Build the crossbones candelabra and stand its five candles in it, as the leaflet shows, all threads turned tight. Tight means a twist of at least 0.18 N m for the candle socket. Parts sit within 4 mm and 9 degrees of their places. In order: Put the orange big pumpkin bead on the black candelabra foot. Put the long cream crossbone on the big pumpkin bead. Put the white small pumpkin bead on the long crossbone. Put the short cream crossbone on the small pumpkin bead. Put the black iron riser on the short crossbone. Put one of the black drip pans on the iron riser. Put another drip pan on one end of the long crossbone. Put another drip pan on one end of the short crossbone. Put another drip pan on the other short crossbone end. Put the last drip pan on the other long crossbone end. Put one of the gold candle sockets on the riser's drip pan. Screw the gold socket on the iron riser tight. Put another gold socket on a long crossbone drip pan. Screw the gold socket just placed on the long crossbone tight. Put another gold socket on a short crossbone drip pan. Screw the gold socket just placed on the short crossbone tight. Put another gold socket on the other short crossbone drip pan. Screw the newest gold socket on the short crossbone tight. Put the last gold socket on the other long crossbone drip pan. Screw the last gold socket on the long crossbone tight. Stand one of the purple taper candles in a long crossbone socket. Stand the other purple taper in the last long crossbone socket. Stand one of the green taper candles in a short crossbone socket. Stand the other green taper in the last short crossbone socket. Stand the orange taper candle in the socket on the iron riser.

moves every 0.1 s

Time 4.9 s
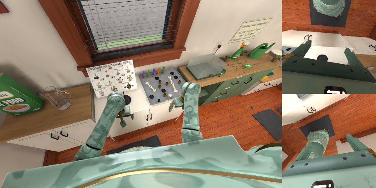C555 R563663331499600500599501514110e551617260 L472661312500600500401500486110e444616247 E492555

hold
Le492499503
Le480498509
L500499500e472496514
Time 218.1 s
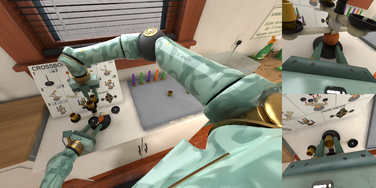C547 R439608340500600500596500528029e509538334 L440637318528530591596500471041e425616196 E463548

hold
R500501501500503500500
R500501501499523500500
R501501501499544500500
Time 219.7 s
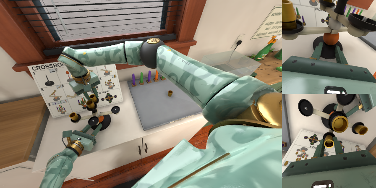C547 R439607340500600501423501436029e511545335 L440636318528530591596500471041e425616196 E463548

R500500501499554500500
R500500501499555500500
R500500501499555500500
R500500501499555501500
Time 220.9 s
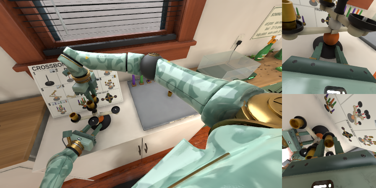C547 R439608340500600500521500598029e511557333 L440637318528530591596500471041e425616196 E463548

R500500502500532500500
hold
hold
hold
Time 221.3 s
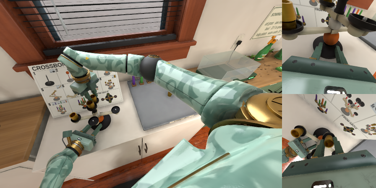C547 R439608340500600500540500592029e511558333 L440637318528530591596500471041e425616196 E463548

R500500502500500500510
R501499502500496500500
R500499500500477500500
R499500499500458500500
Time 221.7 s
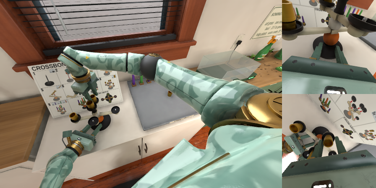C547 R439607340500600501517499598039e511557333 L440637318528530591596500471041e425616196 E463548

R499500500500450500500
R500500501500449500500
R500500501500450500500
R500500500500449500500
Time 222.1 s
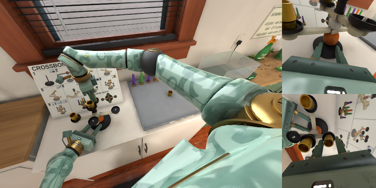C547 R439607340500600500444500583039e511553334 L440637318528530591596500471041e425616196 E463548

R500500500500449500500
R500501501501449500500
R500501501501449500500
R499500501500449500500
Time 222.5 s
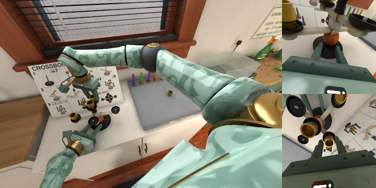C547 R439607340500600500402500519039e511549335 L440637318528530591596500471041e425616196 E463548

R499500501500449500500
R500500500500449500500
R500500500500449500500
R500500501500449500500e501497500
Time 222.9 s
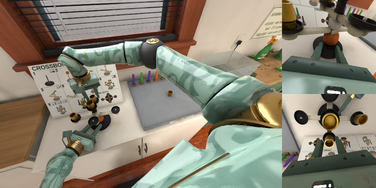C547 R439607340501600500412501453039e511546335 L440637318528530591596500471041e425616196 E463548

R499500501500449501500
R500501501501449501500
R500500500501449500500
R500500500500449500500
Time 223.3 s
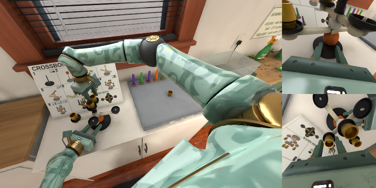C547 R439607340500600500480500402039e511544335 L440637318528530591596500471041e425616196 E463548

R499500501500449500500
R500501501500450500500
R500501500500449500500
R500500500501449500500
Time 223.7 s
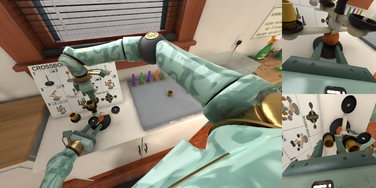C547 R439608340500600500554500416039e510541334 L440637318528530591596500471041e425616196 E463548

R499500501501449500500
R499500501500449500500
R500500500500449500500
R500500501500449500500
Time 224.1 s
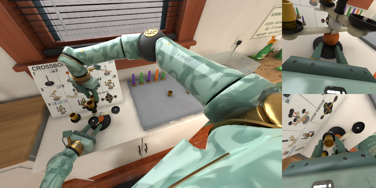C547 R439607340500600500598500478039e510539334 L440637318528530591596500471041e425616196 E463548

R500500501500449500500
R500501500500453500500
R500501500500471500500
R500500501500490500500
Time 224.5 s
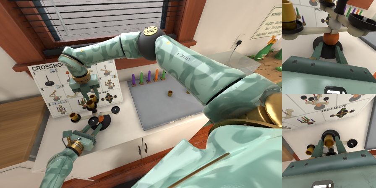C547 R439608340500600500595500532039e509537334 L440637318528530591596500471041e425616196 E463548

hold
R500500501500500500500
R500501501500500500461
R499501501
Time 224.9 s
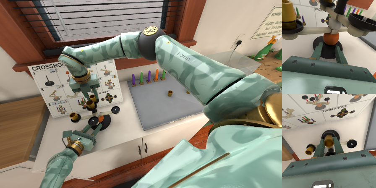C547 R439607340500600500594500533029e510537334 L440637318528530591596500471041e425616196 E463548

hold
hold
R500501501500504500500
R500501501500523500500
R499501501500544500500
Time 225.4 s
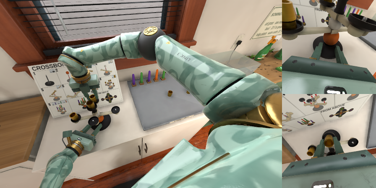C547 R439607340500600500598500518029e510538334 L440637318528530591596500471041e425616196 E463548

R499501501499553500500e501508501
R499501501499554500500
R499501501499554500500
R499501501499555500500
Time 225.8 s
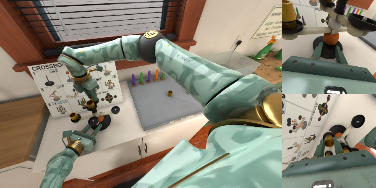C547 R439608340500600500581500441029e510540334 L440637318528530591596500471041e425616196 E463548

R499501501499555500500
R499501501500554500500
R499501501500554500500
R499501502499555500500
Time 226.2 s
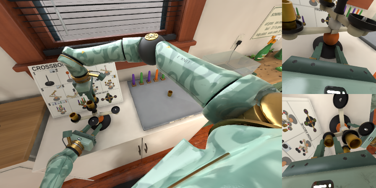C547 R439608340500600500511500401029e510542334 L440637318528530591596500471041e425616196 E463548

R499501502499555500500
R499500502499555500500
R500500502499554500500
R500500502500554500500e502510501
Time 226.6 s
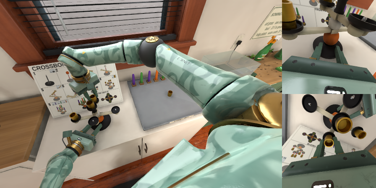C547 R439608340500600500442500419029e510544334 L440637318528530591596500471041e425616196 E463548

R500500502500555500500
R500500502499555500500
R500500502499555501500
R500500502500555501500
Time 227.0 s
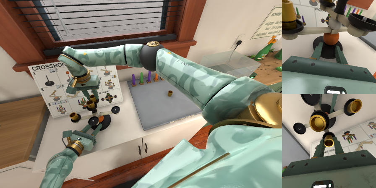C547 R439608340500600500400500499029e511548335 L440637318528530591596500471041e425616196 E463548

R500500502500554500500
R500500502500554500500
R500500502499555500500
R500500502499555500500
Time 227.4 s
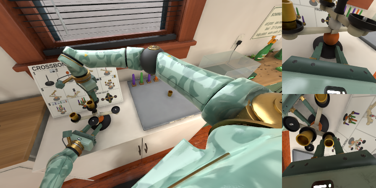C547 R439608340500600500424500565029e511552334 L440637318528530591596500471041e425616196 E463548

R500500502500555500500
R500500502500554500500
R500500502500554500500
R500500502499551500500
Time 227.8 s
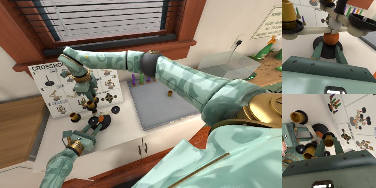C547 R439608340500600500507500600029e511555334 L440637318528530591596500471041e425616196 E463548

R500500502499532500500
R500500502500511500500
hold
hold
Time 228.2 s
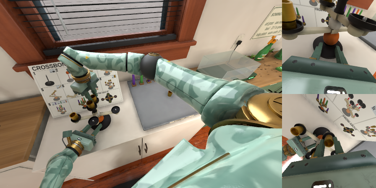C547 R439608340500600500535500594029e511557333 L440637318528530591596500471041e425616196 E463548

R500500502500500500510
hold
R499500501500496500500
R499500500500478500500
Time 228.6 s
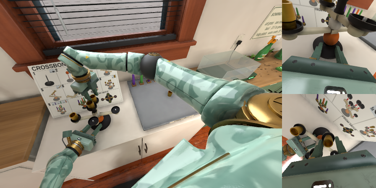C547 R439607340500600500533500594039e511556333 L440637318528530591596500471041e425616196 E463548

R499500500500459500500
R500500501500450500500e501495501
R500501501500449500500
R500501500501449501500
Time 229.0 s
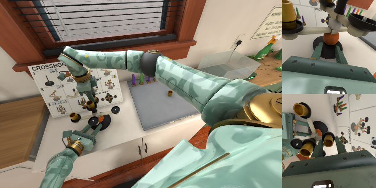C547 R439608340500600500466500594039e511554334 L440637318528530591596500471041e425616196 E463548

R500500500501449501500
R500500501500449500500
R499500501500450499500
R499500500501450500500
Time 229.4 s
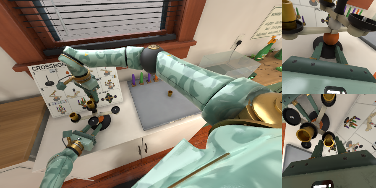C547 R439608340500600500414500551039e511550334 L440637318528530591596500471041e425616196 E463548

R500500500501449500500
R500500501500449500500
R500501501500449500500
R499500501500449500500
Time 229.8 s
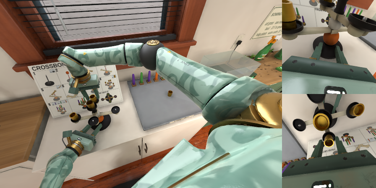C547 R439608340500600500405500467039e511546335 L440637318528530591596500471041e425616196 E463548

R500500501500449500500
R500500500500449500500
R500501500500450500500
R500501500501450500500
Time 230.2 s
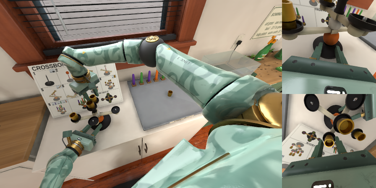C547 R439608340501600500447500415039e510544334 L440637318528530591596500471041e425616196 E463548

R499500501501449501500
R499500501500449500500
R500500501500449500500
R500500500500449500500
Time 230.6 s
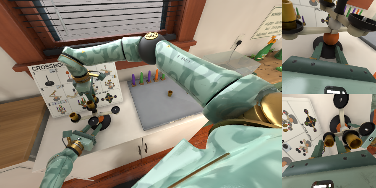C547 R439608340500600500521500402039e510541334 L440637318528530591596500471041e425616196 E463548

R500500500500449500500
R499500501500449500500
R500500501500450500500
R500500501500450500500
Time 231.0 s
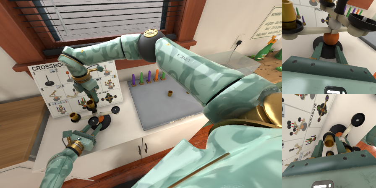C547 R439607340500600500584500445039e510539334 L440637318528530591596500471041e425616196 E463548

R500501501501449500500e500500500
R500501500501449500500
R500501500500453500500
R500500501500471500500
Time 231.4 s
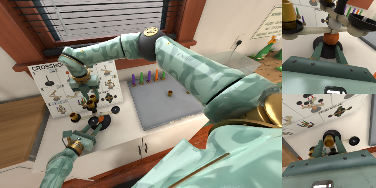C547 R439608340500600500596500526039e510538334 L440637318528530591596500471041e425616196 E463548

R499500501500490500500
hold
hold
R500500501500500500461
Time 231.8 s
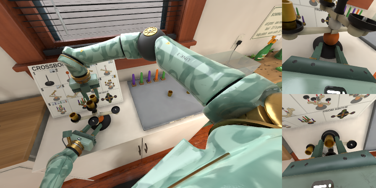C547 R439607340500600500594500535039e509538334 L440637318528530591596500471041e425616196 E463548

hold
R500501501
hold
R500501500500504500500
